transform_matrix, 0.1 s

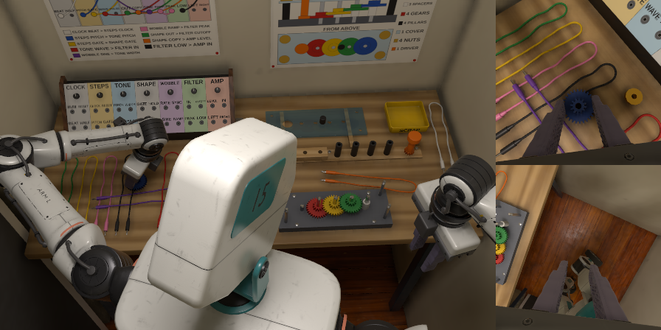R 280 -300 268, 0 0 -100, -83 -56 0, 36. L 417 419 31, 5 40 -92, 99 -12 0, 45. Base. Camera -210 -135 1178, 54 20 -82, 30 -95 -3
right matrix: 0.563 -0.827 -0.003 0.280 -0.827 -0.563 0.003 -0.300 -0.004 0.001 -1.000 0.268; gripper: 0.036
left matrix: 0.108 0.993 0.045 0.417 0.909 -0.117 0.401 0.419 0.403 -0.002 -0.915 0.031; gripper: 0.045
base: 0.000 0.000 0.000

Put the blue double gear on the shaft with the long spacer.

right matrix: 0.562 -0.827 -0.002 0.280 -0.827 -0.562 0.003 -0.300 -0.004 0.000 -1.000 0.268
left matrix: 0.108 0.993 0.048 0.417 0.909 -0.118 0.399 0.419 0.402 0.000 -0.916 0.027
